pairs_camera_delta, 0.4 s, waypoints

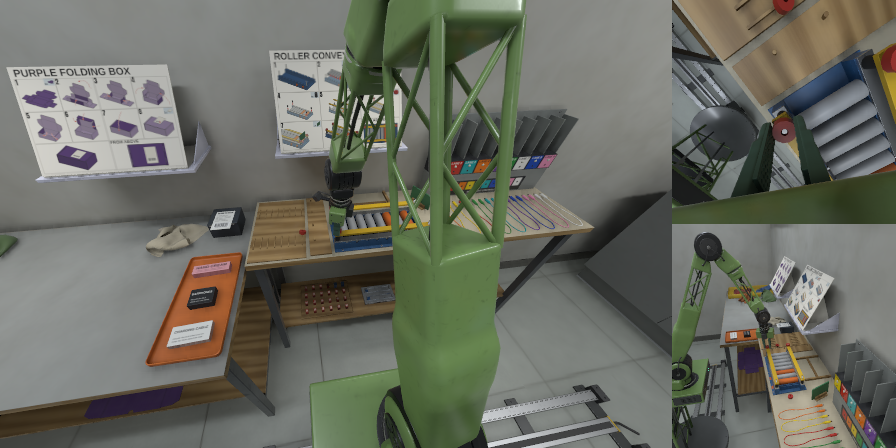R 5 27 796, -6 69 72, 18 -70 69, 25. Base. Camera 627, 0 -75 -66

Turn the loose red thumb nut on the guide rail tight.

position x=-1 y=+2 z=+1 rotation rx=-2.1 ry=+26.0 rz=+27.8 grip=-10 | base forward=+0 left=+0 turn_left=+0.0
